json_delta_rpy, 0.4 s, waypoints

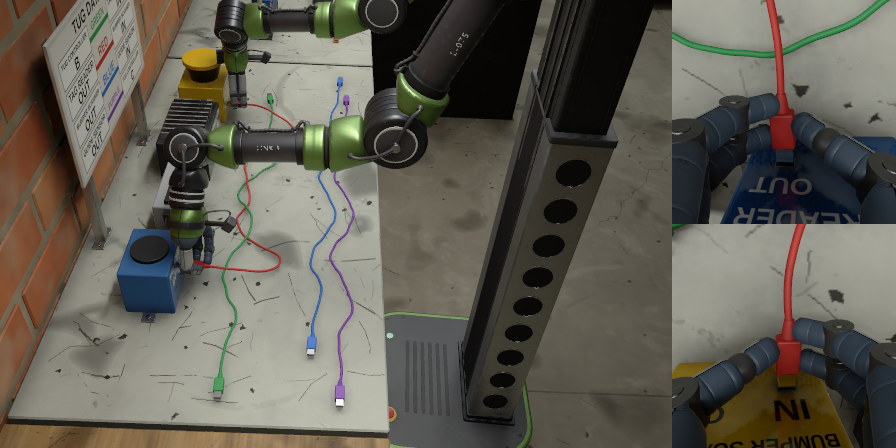R 597 -294 48, -4 12 -99, -19 97 12, 8, tips 0 -11 142, 12 13 145, -12 15 145. L 560 281 48, -4 -12 -99, 10 99 -13, 8, tips 0 13 144, 12 -11 146, -12 -13 147. Base. Camera 266 1129 925, 4 -75 -66, -100 -8 4

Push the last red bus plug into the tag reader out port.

{"right": {"position": {"x": 8.5, "y": 0.6, "z": 0.7}, "rotation": {"roll": 0.0, "pitch": -0.1, "yaw": 0.0}, "grip": 0.00, "thumb": {"thumb_x": 0.0, "thumb_y": 15.8, "thumb_z": -7.6}, "index": {"index_x": 0.0, "index_y": -14.7, "index_z": -6.1}, "middle": {"middle_x": 0.0, "middle_y": -16.8, "middle_z": -7.1}}, "left": {"position": {"x": 8.9, "y": 0.2, "z": 1.4}, "rotation": {"roll": 0.0, "pitch": 0.1, "yaw": 0.0}, "grip": 0.00, "thumb": {"thumb_x": 0.0, "thumb_y": -15.2, "thumb_z": -6.4}, "index": {"index_x": 0.0, "index_y": 12.1, "index_z": -5.1}, "middle": {"middle_x": 0.0, "middle_y": 13.3, "middle_z": -5.3}}, "base": {"forward": -0.2, "left": 0.0, "turn_left": 0.0}}
